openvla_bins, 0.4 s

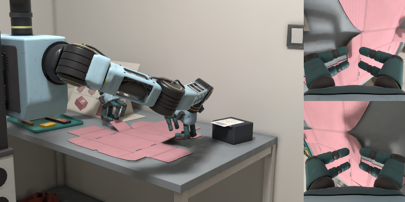R 90 127 1596, -39 75 53, 63 64 -45, 18, tips 19 -17 109, 19 18 109, -19 18 109, -19 -17 109. L -147 86 1809, 40 90 -17, 63 -41 -66, 19, tips 19 17 109, 19 -19 110, -19 -19 110, -19 16 109. Base. Camera 485, 0 -98 -20

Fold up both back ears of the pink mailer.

128 126 128 129 127 129 34 128 128 128 128 127 128 128 126 127 128 128 128 129 127 127 128 129 127 31 128 128 128 128 129 128 128 130 127 128 128 128 128 128 128
